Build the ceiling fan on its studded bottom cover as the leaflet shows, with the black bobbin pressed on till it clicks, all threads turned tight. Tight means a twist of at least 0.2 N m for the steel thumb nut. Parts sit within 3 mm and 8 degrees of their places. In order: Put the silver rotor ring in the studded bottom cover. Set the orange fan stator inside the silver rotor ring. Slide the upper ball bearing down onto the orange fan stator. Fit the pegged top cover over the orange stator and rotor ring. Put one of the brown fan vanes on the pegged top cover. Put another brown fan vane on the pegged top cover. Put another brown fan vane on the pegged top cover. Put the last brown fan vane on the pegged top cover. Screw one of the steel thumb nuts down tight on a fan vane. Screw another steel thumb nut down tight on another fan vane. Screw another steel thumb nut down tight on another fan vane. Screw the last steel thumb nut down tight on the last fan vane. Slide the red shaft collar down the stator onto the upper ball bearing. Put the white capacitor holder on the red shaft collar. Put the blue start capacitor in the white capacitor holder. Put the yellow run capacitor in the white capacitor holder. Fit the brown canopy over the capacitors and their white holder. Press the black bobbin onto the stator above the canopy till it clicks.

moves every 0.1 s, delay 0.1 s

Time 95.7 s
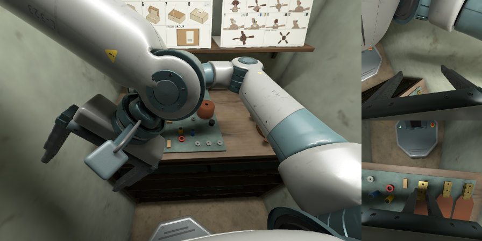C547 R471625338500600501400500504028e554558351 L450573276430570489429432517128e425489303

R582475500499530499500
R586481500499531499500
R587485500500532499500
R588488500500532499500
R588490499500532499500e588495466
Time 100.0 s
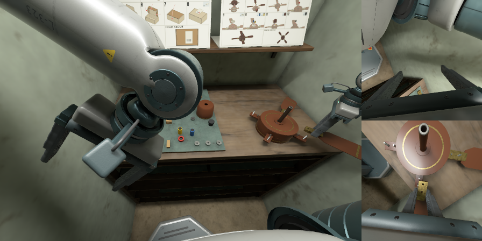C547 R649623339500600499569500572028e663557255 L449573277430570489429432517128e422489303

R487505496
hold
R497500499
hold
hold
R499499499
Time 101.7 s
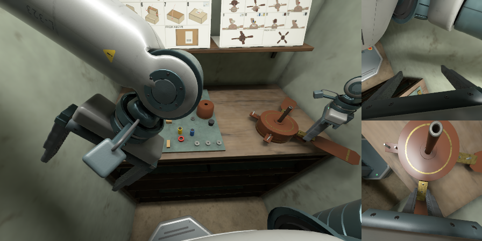C547 R645630338500600499569501572028e663557255 L449573277430570489429432517128e423489303

R499505499
R499505499
R499504499
hold
hold
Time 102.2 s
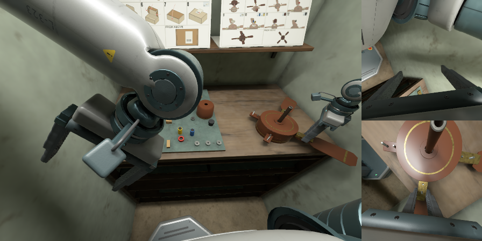C547 R645633338500600499569501572028e663557256 L449573277430570489429432517128e423489303

hold
R499499499500500500517
hold
hold
hold
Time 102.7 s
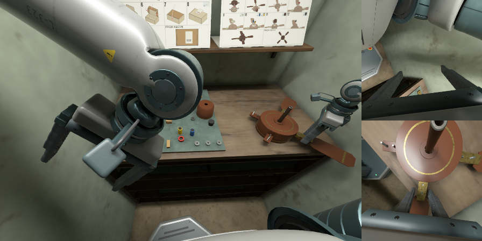C547 R645633338500600499569501572045e663557256 L449573277430570489429432517128e423489303

R500497499
R500489498
R498477499
R491461499500501500500
R479451499500503500500
R459452498500505500500
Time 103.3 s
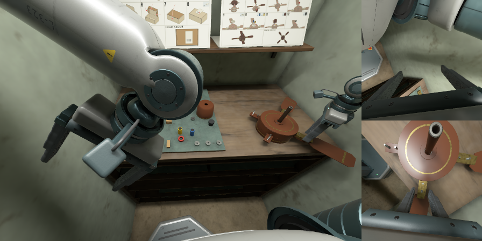C547 R645628338500600499569501572045e663557255 L449573277430570489429432517128e423489303

R440460498500507499500
R425472498500508499500
R418481498500509500500
R415488498500509500500
R414492497499509501500
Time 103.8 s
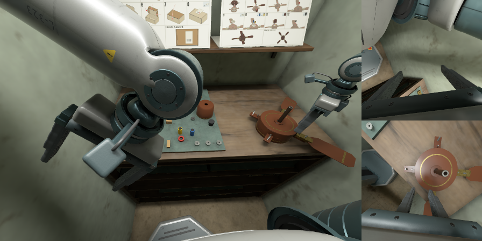C547 R623613339501600500576499566045e662556264 L449573277430570489429432517128e423489303

R413495497499509501500e482497558 Le500501501
R414497498500509501500
R414498498500510501500
R414498498500510501500
R413499497500510501500
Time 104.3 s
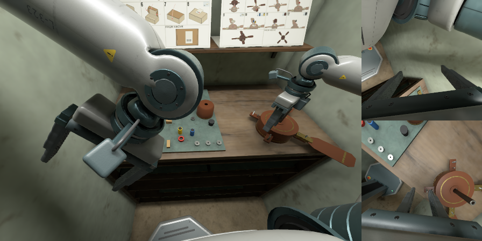C547 R590611338501600500583500556045e655555286 L449573276430570489429432517128e423489303

R413500497500509501500e452491573
R413501497500509500500
R414501497500509500500
R413501497500509501500
R414501498500510501500
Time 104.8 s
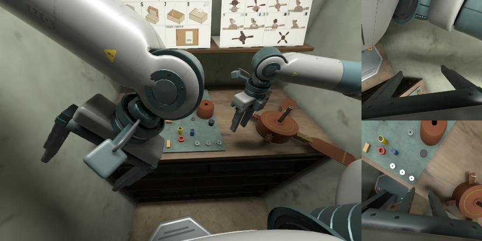C547 R556612338501600499590499544045e636552315 L450573276430570489429432517128e423489303

R414502498500510501500e423496558
R414503498500510501500e420495552
R413503497500509501500
R414503497501509501500
R414504497501509500500
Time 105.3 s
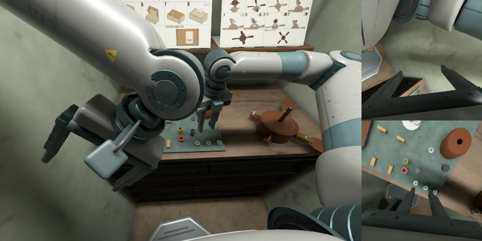C547 R523613338501600499595500532045e607550338 L450573276430570489429432517128e424489303

R414504498501509500500
R414505498500509501500
R414506498500509501500e415502515
R414507497500509501500e415502509
R414509497501509501500
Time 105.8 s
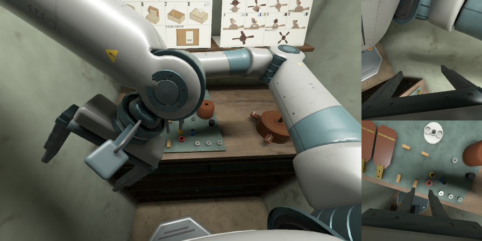C547 R490615338501600499598499520045e573550350 L450573276430570489429432517128e424489303

R415511498501509501500
R417513498501509501500
R423517499501509501500
R432522499501508501500
R451524499501506501500
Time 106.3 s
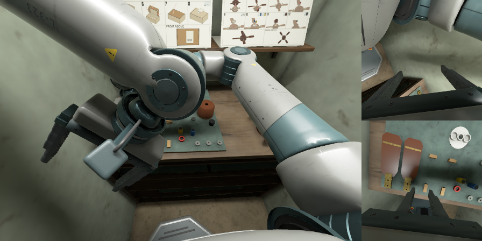C547 R457619338501600499600499508045e540552350 L450573276430570489429432517128e424489303

R469523500
R486516500
hold
R499503500
hold
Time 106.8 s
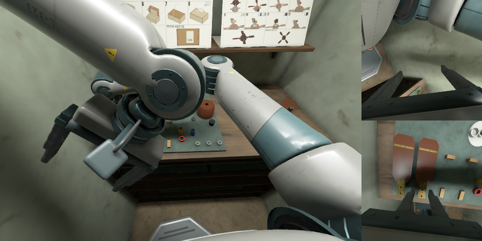C547 R443627338501600499600499503045e527557347 L450573276430570489429432517128e425489303

hold
hold
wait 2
R503499499
hold
hold
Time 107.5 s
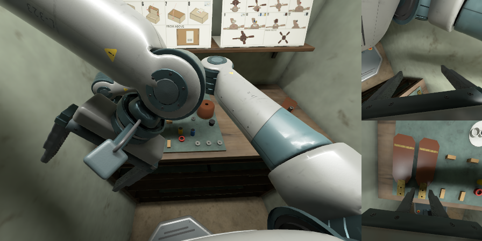C547 R443628338500600500600500503045e527557347 L450573276430570489429432517128e424489303

hold
hold
R502509500
R503518500
R503525500
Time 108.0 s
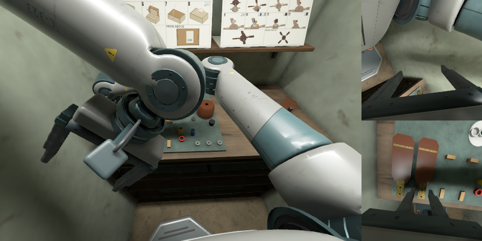C547 R444629338500600500600500503045e528557347 L450573276430570489429432517128e424489303

R502524500
R501517500
hold
hold
hold
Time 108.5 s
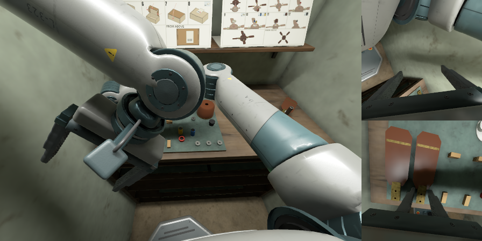C547 R444637338500600499600500503045e528562347 L450573276430570489429432517128e424489303

R500499499500500500460
R500499499500500500460
R500499499500500500473
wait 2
R501495499
R501491499
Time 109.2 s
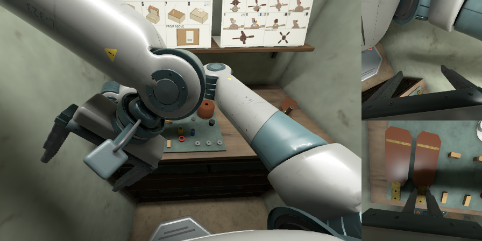C547 R444637338500600500600500502028e528562347 L450573276430570489429432517128e424489303

R501488499
R501488499
R500491499
R500494499
hold
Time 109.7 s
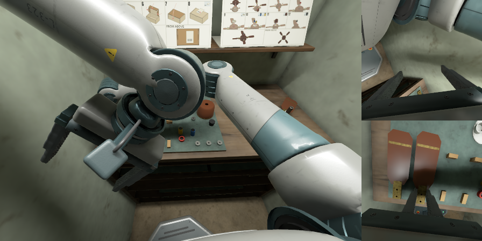C547 R444633338500600499600500503028e528560347 L450573276430570489429432517128e424489303

hold
hold
R503489500
R508478501501499500500
R522465504501497500500
R538459507500494500500
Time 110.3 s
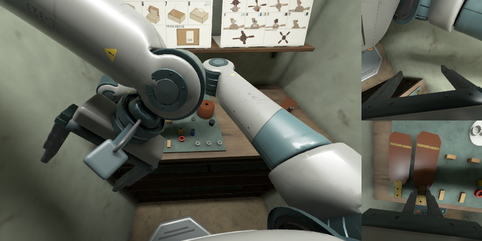C547 R445629338500600500600500503028e529559347 L450573276430570489429432517128e424489303

R557461511500491500500
R570466514500489500500
R579474516500488499500
R583480517500488499500
R584485517499488499500
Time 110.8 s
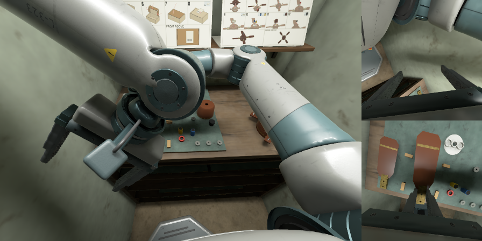C547 R465617343499600500599501514028e550551351 L450573276430570489429432517128e424489303

R585489517499488499500
R586491517500488499500e585497487
R586493517500488499500
R585494517500488499500
R584495517500488499500
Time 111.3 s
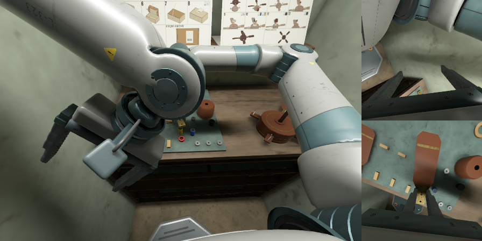C547 R502612350500600500595500532028e583549347 L450573276430570489429432517128e424489303

R584496517500488499500
R585497517500488499500
R585498517500488500500e568504461
R584499517500488500500e565504458
R584500517501488500500e561503455
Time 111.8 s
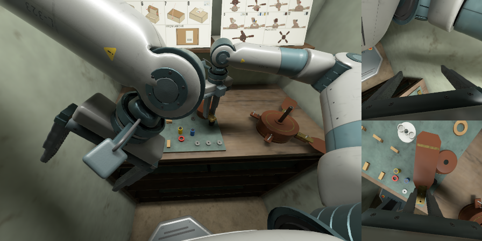C547 R535611357500600499588501547028e613551335 L450573276430570489429432517128e424489303

R584501517501488499500
R584502517501488499500
R584503517500488499500
R584506517500488499500
R583509517500488499500
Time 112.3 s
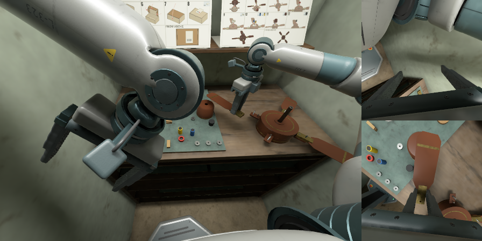C547 R568613365500600500579501561028e635553317 L450573276430570489429432517128e423489303

R577514516501489499500
R567519513501490500500e521507471
R549522509e514506480
R531522505501496499500e508504488
R515515502501498499500
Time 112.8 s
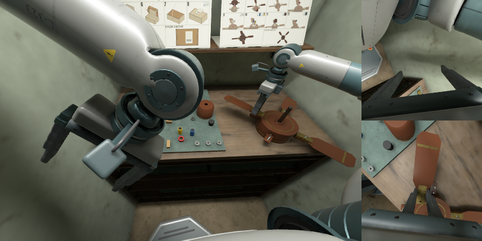C547 R595620370499600499571501571028e646556303 L449573276430570489429432517128e423489303

R505508501
hold
hold
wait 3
R498498498
hold
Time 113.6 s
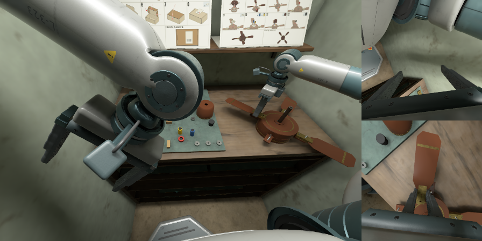C547 R598623371500600500570500572028e647557301 L450573276430570489429432517128e423489303

R497498498
hold
hold
R499498499
hold
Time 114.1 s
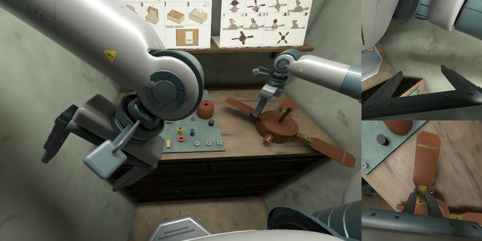C547 R597623371500600500570500572028e647557301 L450573276430570489429432517128e423489303

R500498500
R501498505
R503498512
R504498521
R506499527
R505502526
R504505520
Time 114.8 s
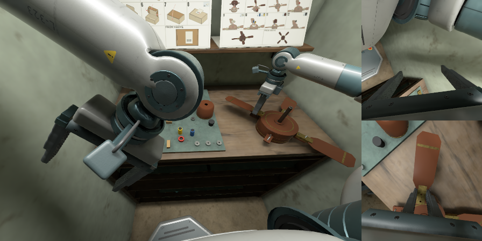C547 R599623376500600500570500572028e645557305 L450573276430570489429432517128e423489303

R502505511
hold
hold
hold
hold
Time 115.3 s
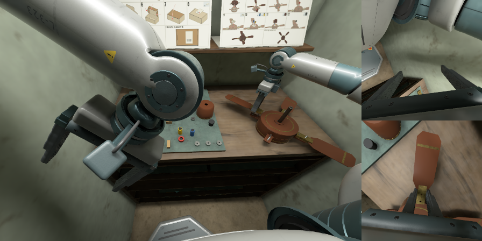C547 R600625382500600500570500572028e642558308 L450573276430570489429432517128e423489303

hold
R499500499
R499502499
R499504499
R499505499
R499506499
R499506499
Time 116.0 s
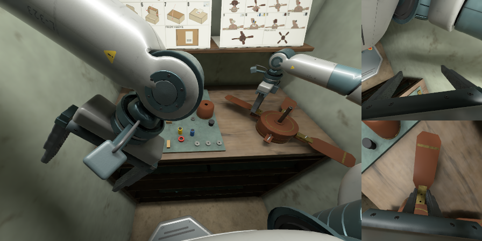C547 R600627382500600500570500572028e642559308 L450573276430570489429432517128e423489303

R499506498
R499505498
R499505498
R499505499
R500506499
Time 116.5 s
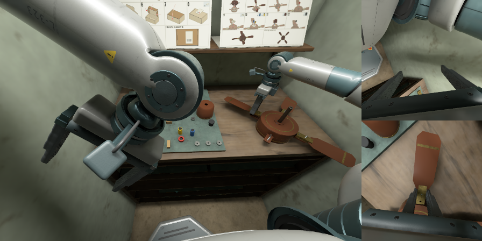C547 R600629382500600500570500572028e642559308 L450573276430570489429432517128e423489303

R500506499
R500506498
R500505498
R500503498
hold
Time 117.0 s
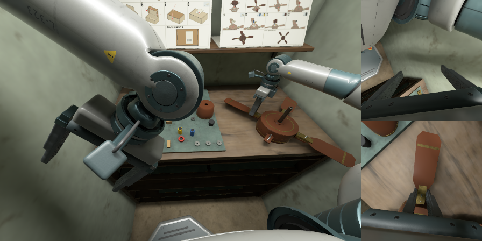C547 R600632382500600500570500572028e642560308 L450573276430570489429432517128e423489303

hold
R499499499
hold
hold
R499498499
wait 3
R500498499500500500517
hold
hold
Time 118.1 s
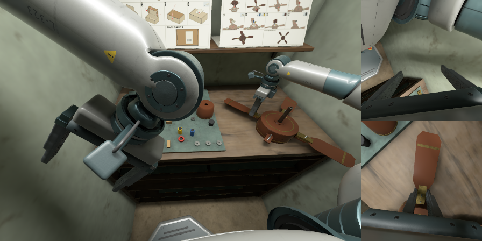C547 R600633382500600500570500572030e642561308 L450573276430570489429432517128e423489303

R499499498
R499496498
R499487498
R496473498
R487457496500501500500
R473448493500503500500
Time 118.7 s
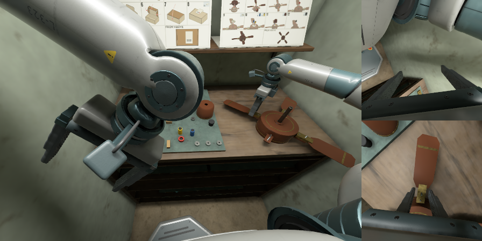C547 R600630381500600500570500572045e642560308 L450573276430570489429432517128e423489303

R453452487500506500500
R435462483500508500500
R422475479500510500500e475491529
R417484478500510500500e469491533 Le501500502
R415490477500511500500e466492535
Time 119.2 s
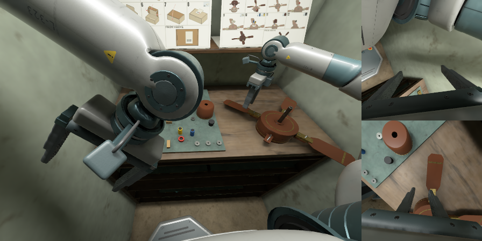C547 R582614377500600500575500566045e638555314 L449573276430570489429432517128e423489303

R414494476500511500500e461495537
R413496475499511500500e454496540
R413498476499510501500
R413498476499510501500
R413500476500510501500
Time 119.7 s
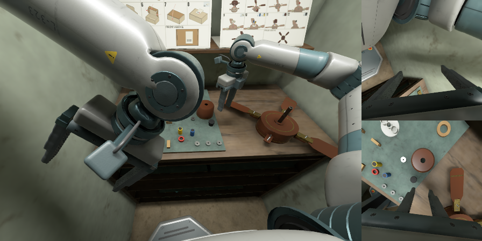C547 R549612369501600500584499554045e622553328 L450573276430570489429432517128e424489303

R413501476500511500500
R414501476500511500500e432496534
R414501476500511501500
R414502476500511501500
R413503476500510501500
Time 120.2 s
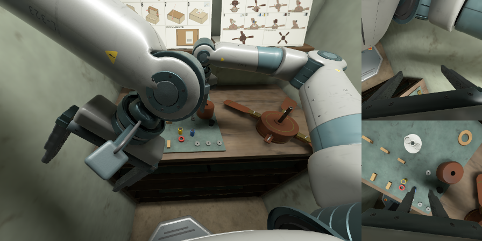C547 R515612360501600500591500542045e597551343 L450573276430570489429432517128e424489303

R413504476500510500500
R413504476500510500500
R414504476501511501500
R414505476501511501500
R414506476501511501500
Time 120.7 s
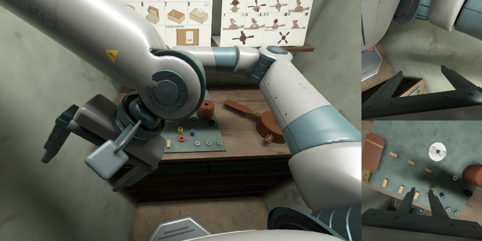C547 R482614352501600499596499528045e566551351 L450573276430570489429432517128e424489303

R414507476500510501500
R415509477500510501500
R415511477500510501500
R417514477501510501500
R423519479501510501500
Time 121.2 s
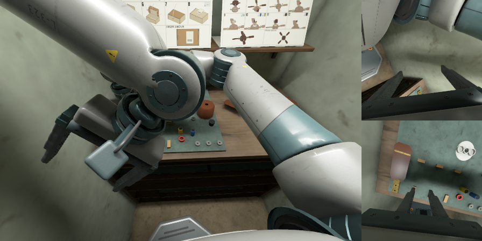C547 R448617344501600499599500514045e532553348 L450573276430570489429432517128e425489303

R435523482501508501500
R454526487501506501500
R472523492
R487515497
R496508499
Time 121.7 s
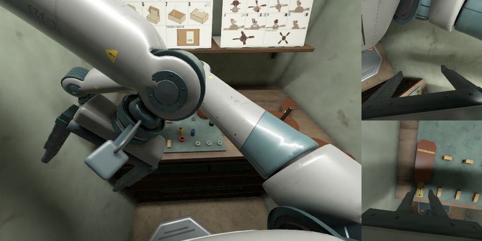C547 R424626337501600500600499504045e509557340 L450573276430570489429432517128e425489303

hold
R501500499
hold
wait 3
R503499500
hold
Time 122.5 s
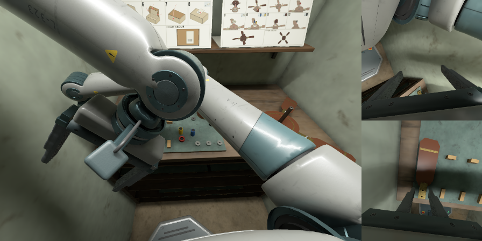C547 R422628337500600500600500503045e507559339 L450573276430570489429432517128e425489303

hold
hold
hold
R502508499
R503517500
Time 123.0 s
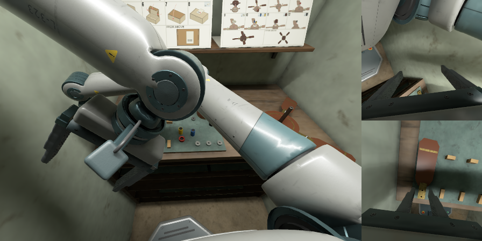C547 R423628337500600500600500503045e508559339 L450573276430570489429432517128e425489303

R504525500
R503525500
R502518499
hold
hold
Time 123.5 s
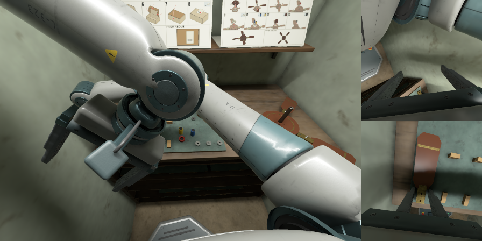C547 R424636337500600500600500503045e508563339 L450573276430570489429432517128e425489303

hold
R501499499500500500460
R501499499500500500460
R501499499500500500473
hold
R501498499
R501495499
R501491499
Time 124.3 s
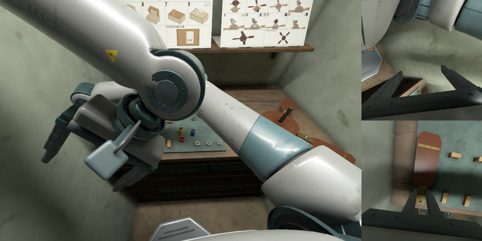C547 R424637337500600500600500503028e508564339 L450573276430570489429432517128e425489303

R501488500
R501488499
R501490499
R501494499
hold
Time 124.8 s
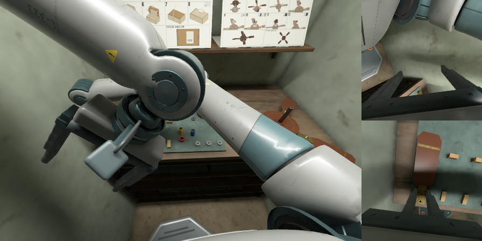C547 R423634337500600500600500503028e509562339 L450573276430570489429432517128e425489303

hold
R504488500
R510478500500498500500
R525465501500490500500
R542460501500482500500
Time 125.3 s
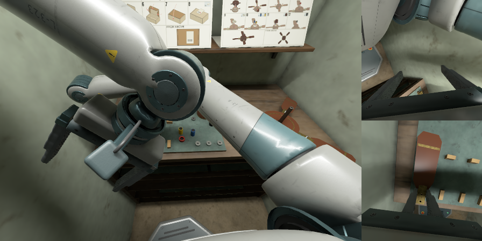C547 R425630338500600500600500504028e509560340 L450573276430570489429432517128e425489303

R561461503500474500500
R575467504500470500500
R584475505500467499500
R588481505500466499500
R589486504499466499500
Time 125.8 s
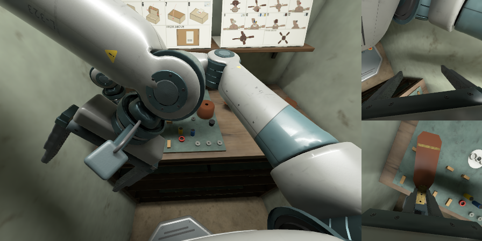C547 R449617339499600501592501539028e531552348 L450573276430570489429432517128e424489303

R589488504499466499500
R590491504499466499500
R590492504500466499500
R590494504500466499500
R590495504500467499500e589502485
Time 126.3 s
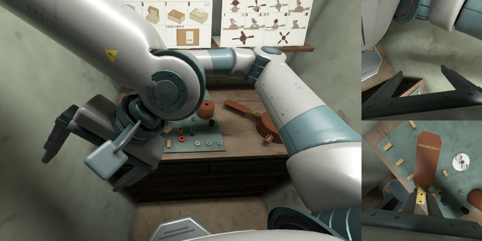C547 R484613341499600500565500576028e565551351 L450573276430570489429432517128e424489303

R590496504500467499500e589502478 Le498503502
R589497504500467499500e589503472
R589499504499466499500e586506466
R588498504499466499500e584506460
R589499504500466499500e583505453
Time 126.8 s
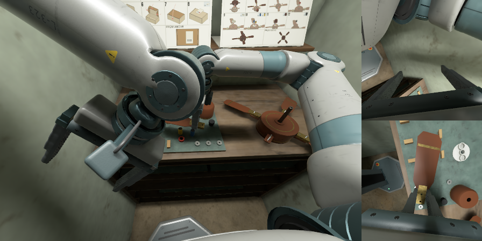C547 R515612343499600500529500596028e600552342 L450573276430570489429432517128e424489303

R589500504500466499500
R588501504500467499500
R587501504500467499500
R587502504500467500500
R588503504500466500500
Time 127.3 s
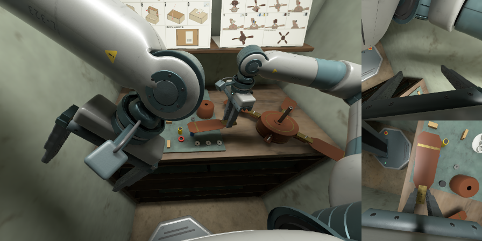C547 R553612345499600500479500598028e631555321 L450573276430570489429432517128e423489303

R588506504500466499500
R586509504500466499500
R580514503501468499500
R572519503501472499500
R553522502501479499500
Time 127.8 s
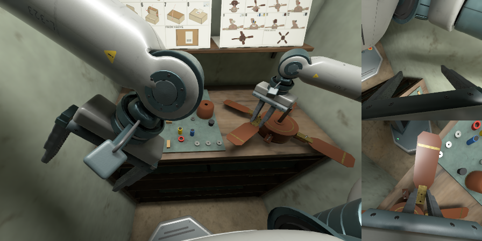C547 R587616347499600499439500579028e650558295 L450573276430570489429432517128e423489303

R534522501500487499500
R516516500
hold
hold
hold
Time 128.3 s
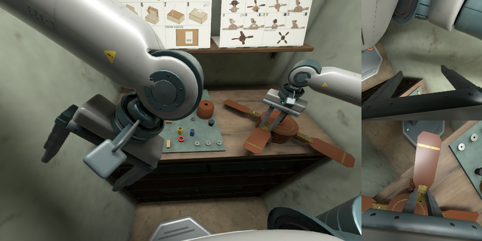C547 R599623348500600499428501569028e655559285 L449573276430570489429432517128e423489303

hold
hold
hold
R498498499
R497498499
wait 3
